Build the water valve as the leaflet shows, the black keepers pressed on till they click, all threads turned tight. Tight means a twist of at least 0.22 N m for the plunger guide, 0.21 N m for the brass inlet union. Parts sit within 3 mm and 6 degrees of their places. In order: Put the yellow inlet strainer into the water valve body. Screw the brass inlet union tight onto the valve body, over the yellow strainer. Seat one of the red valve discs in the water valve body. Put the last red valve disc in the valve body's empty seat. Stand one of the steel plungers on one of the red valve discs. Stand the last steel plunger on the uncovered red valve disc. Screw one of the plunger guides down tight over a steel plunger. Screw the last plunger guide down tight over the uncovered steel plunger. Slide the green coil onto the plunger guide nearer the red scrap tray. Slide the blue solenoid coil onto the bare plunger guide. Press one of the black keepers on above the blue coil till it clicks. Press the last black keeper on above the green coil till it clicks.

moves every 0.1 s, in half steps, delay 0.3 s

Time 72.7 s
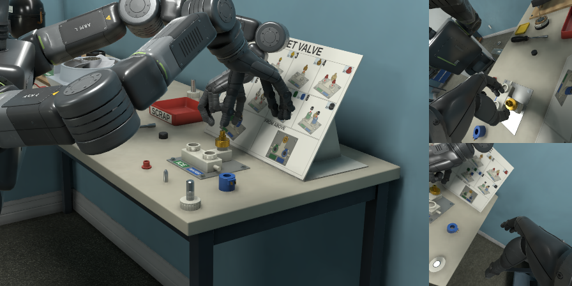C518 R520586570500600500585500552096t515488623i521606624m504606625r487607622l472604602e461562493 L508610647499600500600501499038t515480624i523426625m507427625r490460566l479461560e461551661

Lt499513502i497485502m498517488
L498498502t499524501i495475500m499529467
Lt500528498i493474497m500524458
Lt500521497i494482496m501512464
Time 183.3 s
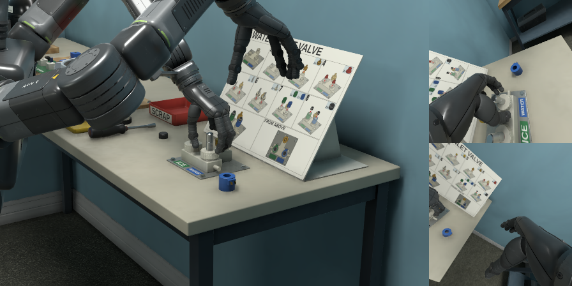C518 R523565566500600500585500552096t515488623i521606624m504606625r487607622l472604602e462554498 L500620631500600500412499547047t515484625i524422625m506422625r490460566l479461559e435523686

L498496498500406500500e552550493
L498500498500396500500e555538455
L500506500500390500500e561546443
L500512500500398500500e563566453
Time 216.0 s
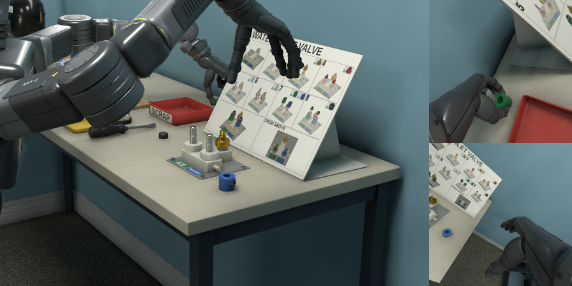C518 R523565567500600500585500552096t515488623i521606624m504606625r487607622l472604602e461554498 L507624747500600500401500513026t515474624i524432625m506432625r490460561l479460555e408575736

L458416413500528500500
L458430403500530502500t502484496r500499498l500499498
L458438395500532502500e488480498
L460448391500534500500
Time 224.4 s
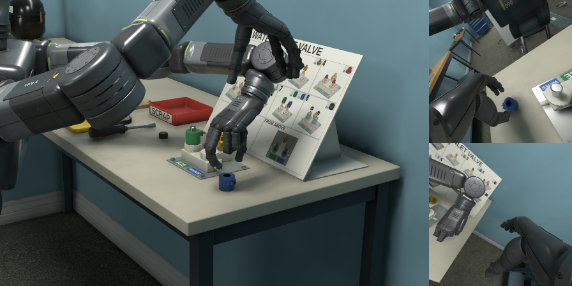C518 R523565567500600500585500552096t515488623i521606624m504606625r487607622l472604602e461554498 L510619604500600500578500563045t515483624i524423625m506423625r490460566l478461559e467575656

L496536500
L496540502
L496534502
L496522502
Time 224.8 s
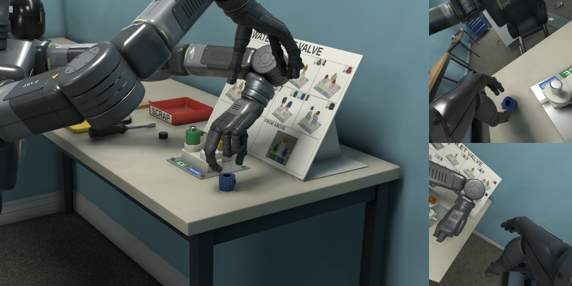C518 R523565566500600500585500552096t515488623i521606624m504606625r487607622l472604602e461554498 L510622604500600500580500560045t515483624i524423625m506423625r490460566l478461559e467577655

L498510502
L498502502
hold
hold
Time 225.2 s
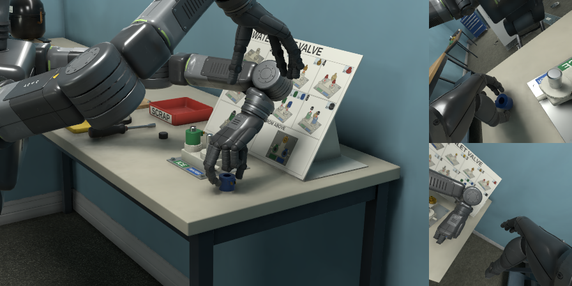C518 R523565566500600500585500552096t515488623i521606624m504606625r487607622l472604602e461554498 L510628604500600500581500559045t515483624i524423625m506423625r490460566l478461559e467581655

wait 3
L494496502
hold
hold
L498498502
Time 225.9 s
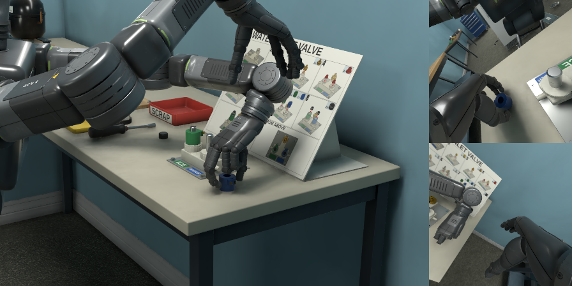C518 R523565566500600500585500552096t515488623i521606624m504606625r487607622l472604602e461554498 L510629604500600500581500559045t515483624i524423625m506423625r490460566l478461559e467581655

hold
Lt500495500i500505500m500504500
hold
L496498502m500504500
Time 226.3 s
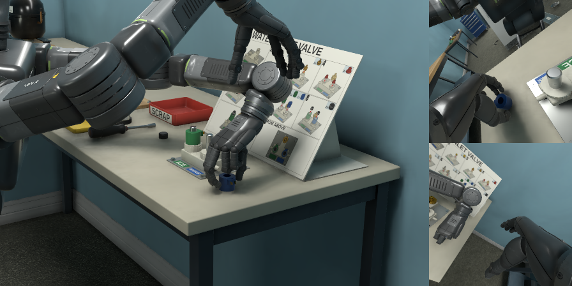C518 R523565566500600500585500552096t515488623i521606624m504606625r487607622l472604602e461554498 L510629604500600500581500559045t515483624i524423625m506423625r490460566l478461559e467581655

Lt500496500i500504500m500504500
Lt500496500i500504500m500504500
Li500504500m500504500
Lt500496500i500504500m500504500
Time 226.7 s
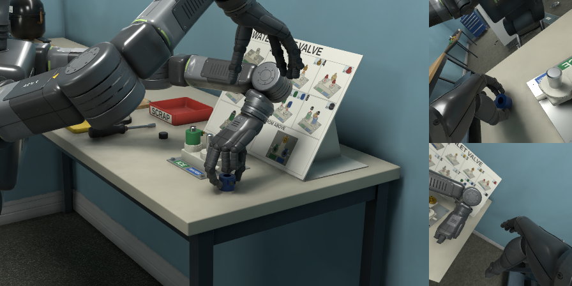C518 R523565566500600500585500552096t515488623i521606624m504606625r487607622l472604602e461554498 L510629604500600500581500559036t515479624i524428625m506427625r490460566l478461559e467581655

Lt500499500i500504500m500504500
Lt500501500i500499500m500502500
Lt500494498i500502499m500502499r500500499
Lt501486497i499504499m500504499r500500497l501500498
Lt501483496i499507498m500505498
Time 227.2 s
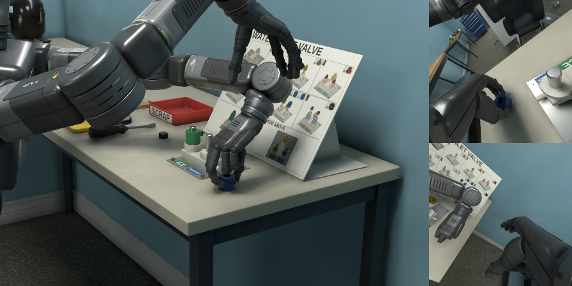C518 R523565566500600500585500552096t515488623i521606624m504606625r487607622l472604602e461554498 L510629604500600500581500559029t515477625i524433625m506432625r490460566l478461559e467581655

L496492502t501489498i499505499m500505498r500500497l501500497
L496480502500494500500t501489498i499506499m500506498r500500497
L496464508500482500500l501500498e497478532
L492448518500466500500r500500497l500500498e495468566
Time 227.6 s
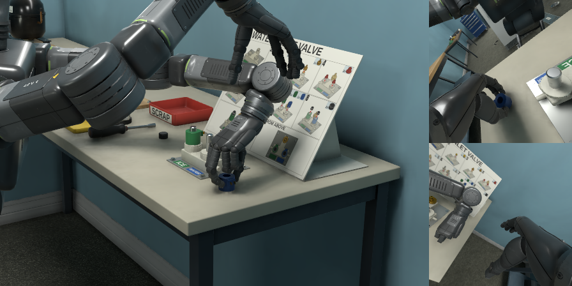C518 R523565566500600500585500552096t515488623i521606624m504606625r487607622l472604602e461554498 L510629604500600500581500559027t515474624i524432625m506432625r490460564l479460558e467581655

L489436532498446500500t501487497i499507498m500507498l500500498e488466602
L483430546498428500500t501485496r500499497l500500498e473466631
L479430554498416500500t501484496i499508498m500508497r500499497l500499498e459462639
L477438557498414500500l500499498e447456629
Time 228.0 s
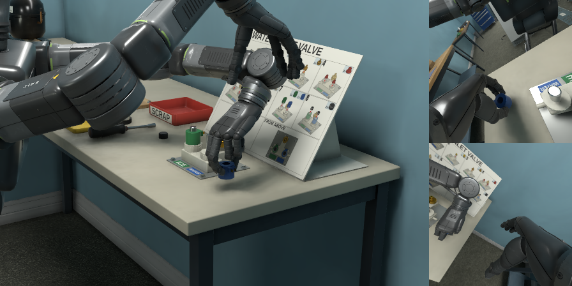C518 R523565566500600500585500552096t515488623i521606624m504606625r487607622l472604602e461554498 L509621606500600501569499572027t515474624i524433625m506432625r490460560l479460555e467577663

L479446556500414500500t502484496r500499498l500499498
L479452554500412502500
L479464552498416502500
Re502502502 L481474552498418500500r499499499l500499499e431448566
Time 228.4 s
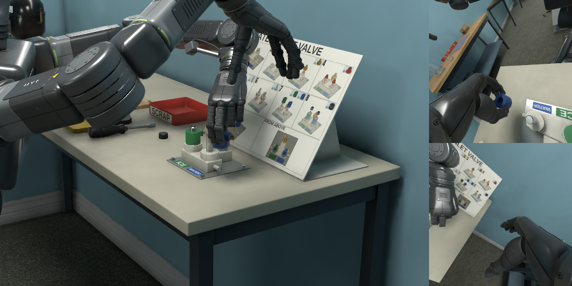C518 R523565567500600500585500552096t515488623i521606624m504606625r487607622l472604602e461554498 L506608618501600500516500599026t515474624i524433625m506432625r490459557l478459552e459568691

L483490544498428500500
L487506530500444502500
L490516518500460502500
L496520508500474500500
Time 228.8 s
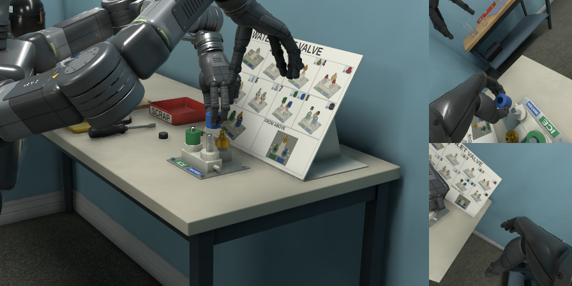C518 R523565566500600500585500552096t515488623i521606624m504606625r487607622l472604602e461554498 L502602628500600500463500593026t515474624i524433625m506432625r490458556l478459551e444558709

L496516504500486500500
hold
hold
hold
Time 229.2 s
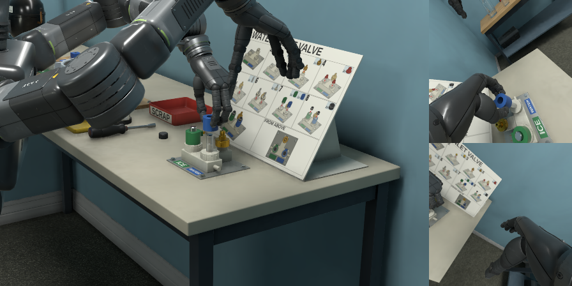C518 R523565567500600500585500552096t515488623i521606624m504606625r487607622l472604602e461554498 L501606632500600499435500576026t515474624i524433625m506432625r490458556l478458551e438554713

hold
L500498500
hold
L500500500
hold
L498498500500498500500
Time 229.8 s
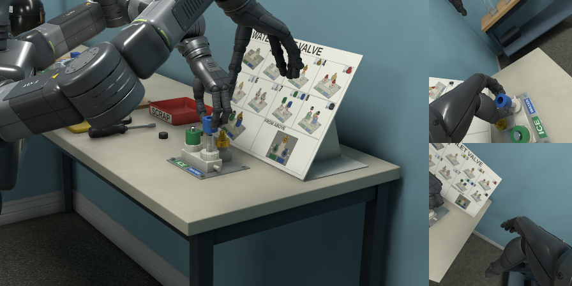C518 R523565567500600500585500552096t515488623i521606624m504606625r487607622l472604602e461554498 L501606632500600499434500575026t515474624i524433625m506432625r490458556l478458551e438553713

hold
hold
L494500500
L492502500498500502500
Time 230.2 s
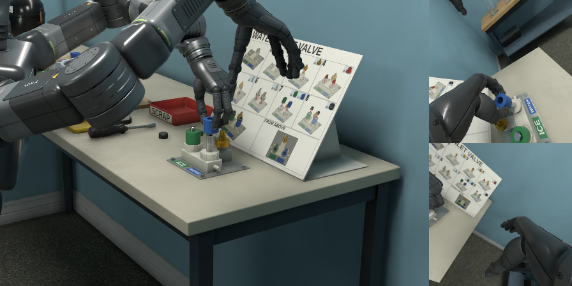C518 R523565567500600500585500552096t515488623i521606624m504606625r487607622l472604602e461554498 L501606632500600499434500575026t515474624i524433625m506432625r490458556l478458551e438554713

L494504500
L496506500
L498506500
L498506502
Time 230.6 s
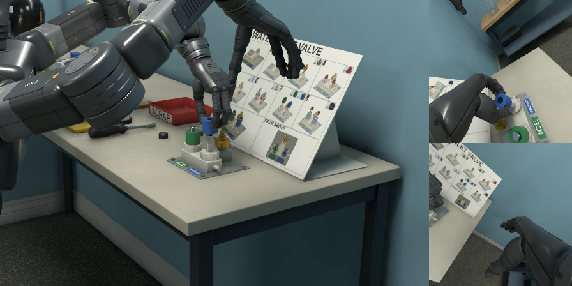C518 R523565567500600500585500552096t515488623i521606624m504606625r487607622l472604602e461554498 L500607632499600499434500575026t515474624i524433625m506432625r490458556l478458551e438554713

hold
hold
L498498500
hold
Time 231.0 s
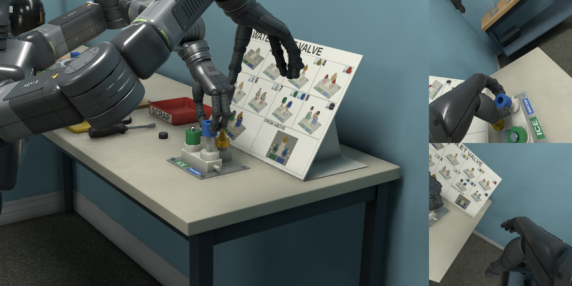C518 R523565567500600500585500552096t515488623i521606624m504606625r487607622l472604602e461554498 L500608632499600499434500575026t515474624i524433625m506432625r490458556l478458551e438555714

L498500500
L498510500e502500498
L496520500e502500498
L498524500
L498524500
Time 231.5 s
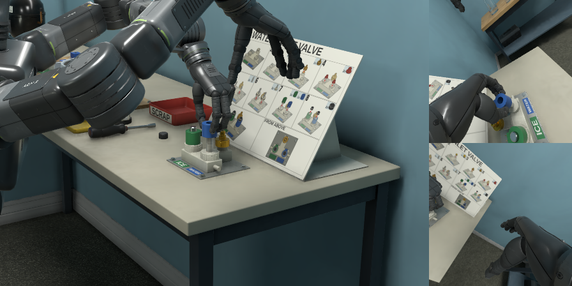C518 R523565567500600500585500552096t515488623i521606624m504606625r487607622l472604602e461554498 L500609632499600499433500575026t515474624i524433625m506432625r490458556l478458551e438555714

L496522500
L496518500
L498514500
L498512500
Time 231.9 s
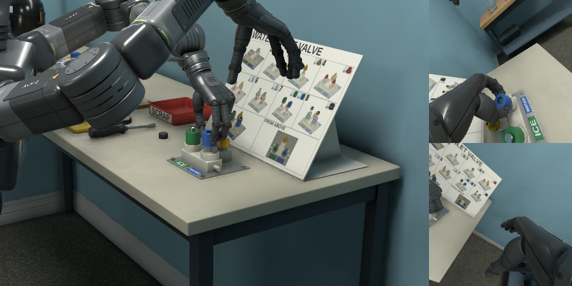C518 R523565567500600500585500552096t515488623i521606624m504606625r487607622l472604602e462554498 L500615632498600499433500575026t515474624i524433625m506432625r490458556l478458551e439556713

hold
hold
hold
Lt501492498i500504499m500504499
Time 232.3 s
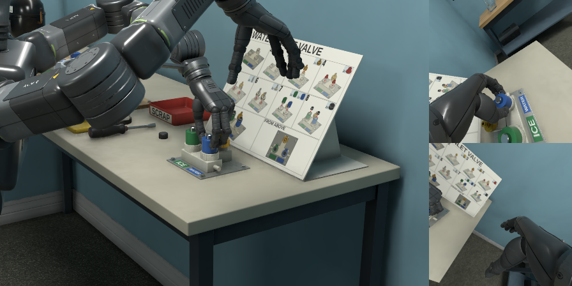C518 R523565567500600500585500552096t515488623i521606624m504606625r487607622l472604602e462554498 L500618632499600499433500575026t515474624i524433625m506433625r490458556l478458551e440557714

Lt499500500i500501500m500501500
Lt500501500i500499500m500499500
Lt500501500i500498500m500498500
Lt500502500i500497500m500498500
Lt500502500i500497500m500497500
L498498502t500508500i500492500m500492500r500500503l500501503
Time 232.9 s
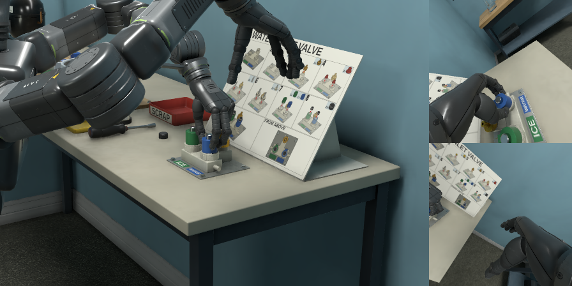C518 R523565567500600500585500552096t515488623i521606624m504606625r487607622l472604602e462554498 L500618632499600499433500575029t515476624i524433625m506432625r490458556l478458551e440557714

Lt500508500i500492500m500492500r500501503
Li500493500r500502507l501502506
Lm500497500l501501503
Ll500500503
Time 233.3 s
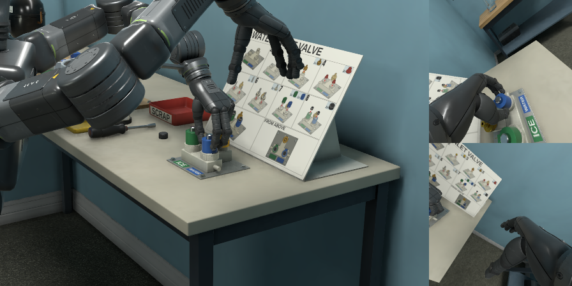C518 R523565567500600500585500552096t515488623i521606624m504606625r487607622l472604602e462554498 L500618632499600499434500575033t515478624i524429625m506429625r490458556l478458551e440557714

Lr500500502l500500502
Lr500500502
hold
L498492500r500500502l501500501
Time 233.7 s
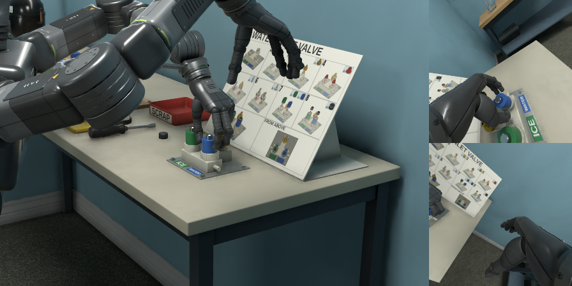C518 R523565567500600500585500552096t515488623i521606624m504606625r487607622l472604602e462554498 L500618632499600499433500575049t515485624i524421625m506421625r490460563l478460557e440557714

L498480500
L498466500
L498454500l500501501
L498452500
L496462500e492482500
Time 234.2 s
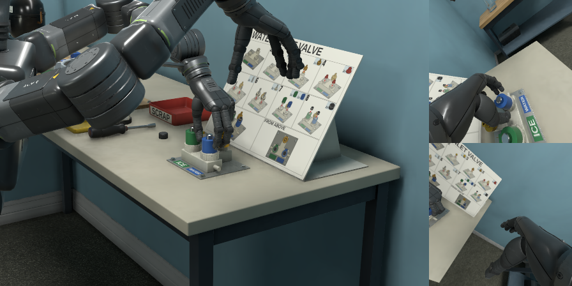C518 R523565567500600500585500552096t515488623i521606624m504606625r487607622l472604602e462554498 L500616632499600499433500575049t515485624i524421625m506421625r490460566l478460559e439557714

L498478502
L498490502l501500500
L498498500
hold
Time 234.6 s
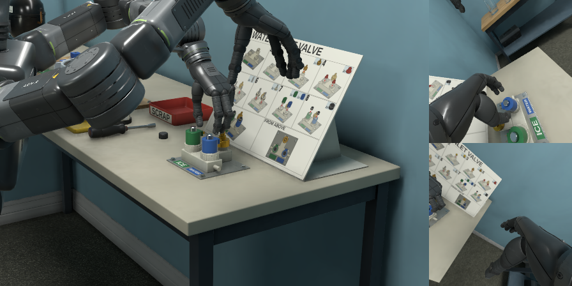C518 R523565567500600500585500552096t515488623i521606624m504606625r487607622l472604602e461554498 L500608632499600499433500575049t515485624i524421625m506421625r490460566l478461559e438554713

hold
L492492512t500495500i500505500m500505500
L485486526
L473480551t500495500i500505500m500505500
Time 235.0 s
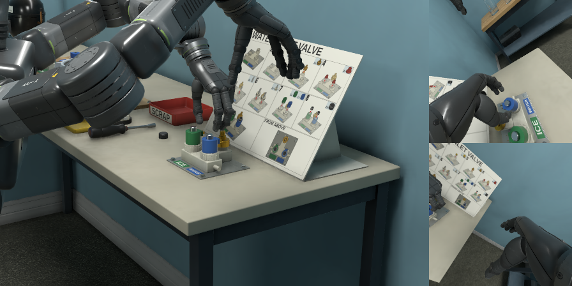C518 R523565567500600500585500552096t515488623i521606624m504606625r487607622l472604602e461554498 L500607632499600499433500575049t515485624i524421625m506421625r490460566l479461559e438553713

L462478573500502500500t500496500i500504500m500504500
L450482593t501496500i499502500m500502500e425520558
L442492607500502500500t500499500i500502500m500502500e405526564
L440502611500502500500t500497500i500502500m500502500
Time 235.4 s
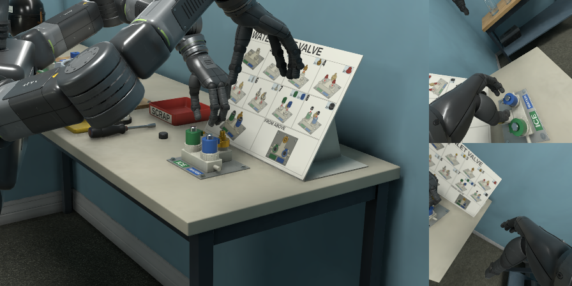C518 R523565566500600500585500552096t515488623i521606624m504606625r487607622l472604602e461554498 L498605637499600499433500575040t515481624i524426625m506426625r490460566l479461559e433554718

L440510613500504500500t500499500i500501500m500501500
L440520613502504500500t500499500
L442528609t500501500i500499500
L446542603502502500500
